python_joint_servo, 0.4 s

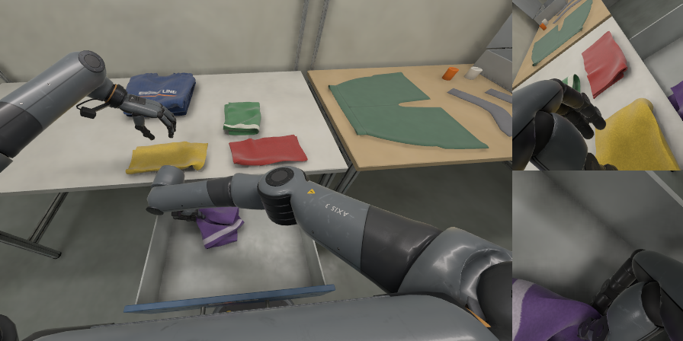R joints 70 -13 -90 48 74 -70 -11, 443 179 699, 0 -61 -79, 0 79 -61, 0, tips 21 30 123, 24 49 125, 6 46 124, -13 48 121. L joints 57 64 -46 80 113 -75 -58, 626 262 946, 0 -3 -100, -19 98 -3, 42, tips 17 -18 124, 26 -76 125, 6 -76 125, -15 -76 121. Torso joints 617. Base. Head -5 52. Camera 125 -6 1365, 61 -5 -79, -9 -100 0
right.servo_j([1.221, -0.230, -1.575, 0.846, 1.283, -1.215, -0.195])
right.gripper.move(0.000)
right.move_thumb(0.021, 0.030, 0.123)
right.move_index(0.024, 0.049, 0.125)
right.move_middle(0.006, 0.046, 0.124)
right.move_ring(-0.013, 0.048, 0.121)
left.servo_j([0.996, 1.126, -0.799, 1.396, 1.976, -1.306, -1.005])
left.gripper.move(0.042)
left.move_thumb(0.017, -0.018, 0.124)
left.move_index(0.026, -0.076, 0.125)
left.move_middle(0.006, -0.076, 0.125)
left.move_ring(-0.015, -0.076, 0.121)
torso.move(0.617)
base.move(0.000, 0.000, 0.000)
head.move(-0.086, 0.908)

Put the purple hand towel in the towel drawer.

right.servo_j([1.212, -0.198, -1.568, 0.894, 1.273, -1.196, -0.182])
right.move_thumb(0.023, 0.071, 0.103)
right.move_index(0.022, 0.024, 0.110)
right.move_middle(0.006, 0.035, 0.117)
right.move_ring(-0.012, 0.048, 0.121)
left.move_ring(-0.016, -0.076, 0.121)
